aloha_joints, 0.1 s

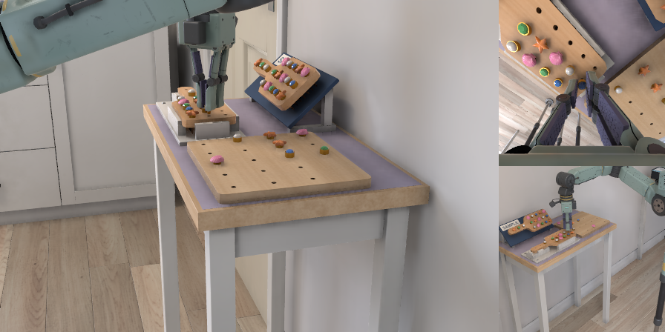R joints 11 108 -86 103 -72 90 45, 585 329 59, 0 0 -100, 73 -68 0, 12. Torso joints 543. Camera 412 -730 317, 21 92 -34, 97 -23 0
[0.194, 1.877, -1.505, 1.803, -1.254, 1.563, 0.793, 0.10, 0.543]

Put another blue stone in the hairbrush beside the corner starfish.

[0.194, 1.867, -1.518, 1.810, -1.267, 1.551, 0.796, 0.00, 0.543]
